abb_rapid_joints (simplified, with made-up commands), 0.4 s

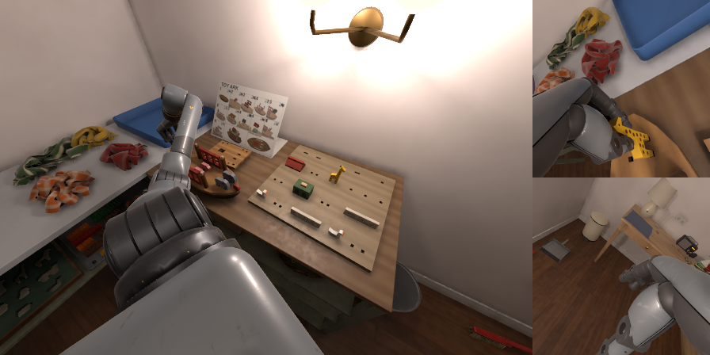R joints 82 120 -67 119 -101 95 -95, 421 -437 341, 0 0 -100, 36 -93 0, 96, tips 17 -13 122, 29 106 123, 6 107 125, -18 107 121. L joints 2 54 48 65 6 -101 66, 215 824 144, 5 -17 -98, 56 -81 17, 2, tips 17 -33 124, 24 -56 126, 6 -48 121, -14 -43 56. Torso joints 657. Base. Head 52 46. Camera 100 63 613, 43 55 -72, 78 -62 0
T_ROB_R: MoveAbsJ [82.0,119.7,-66.7,119.1,-101.4,95.1,-94.6], v10, fine, tool0;
T_ROB_R: g_MoveTo 96.0;
T_ROB_R: Set_thumb [16.9,-12.6,122.0];
T_ROB_R: Set_index [29.1,106.0,123.5];
T_ROB_R: Set_middle [5.6,106.9,124.6];
T_ROB_R: Set_ring [-18.0,106.8,121.1];
T_ROB_L: MoveAbsJ [1.6,53.6,47.5,65.0,5.8,-101.0,66.1], v10, fine, tool0;
T_ROB_L: g_MoveTo 2.2;
T_ROB_L: Set_thumb [16.6,-33.0,123.8];
T_ROB_L: Set_index [24.3,-55.9,125.7];
T_ROB_L: Set_middle [5.6,-47.6,120.8];
T_ROB_L: Set_ring [-13.6,-43.1,56.2];
Set_torso [657.3];
Set_base [0.0,0.0,0.0];
Set_head [51.5,45.8];

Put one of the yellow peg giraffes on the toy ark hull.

T_ROB_R: MoveAbsJ [82.0,119.8,-66.7,119.1,-101.4,95.1,-94.6], v10, fine, tool0;
T_ROB_R: Set_thumb [16.8,-12.6,122.0];
T_ROB_L: MoveAbsJ [1.4,53.1,47.6,65.2,5.7,-100.7,66.2], v20, fine, tool0;
T_ROB_L: g_MoveTo 0.0;
T_ROB_L: Set_thumb [21.7,-52.1,117.6];
T_ROB_L: Set_index [23.3,-41.1,119.8];
T_ROB_L: Set_middle [5.6,-47.1,120.8];
T_ROB_L: Set_ring [-13.5,-43.1,56.2];
